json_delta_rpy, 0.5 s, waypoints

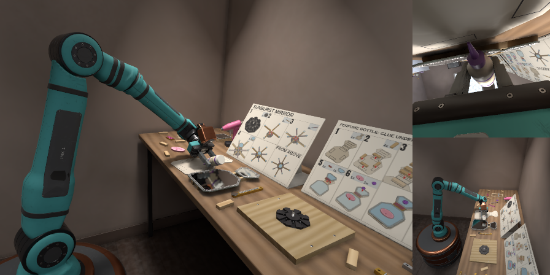R 659 -89 44, 1 -90 -44, 100 1 0, 39. Base. Camera 68 -783 408, 60 76 -27, 79 -61 6

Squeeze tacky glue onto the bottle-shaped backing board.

{"arm": {"position": {"x": 51.6, "y": 40.4, "z": -11.6}, "rotation": {"roll": 0.0, "pitch": -0.1, "yaw": 0.1}, "grip": 0.26}}
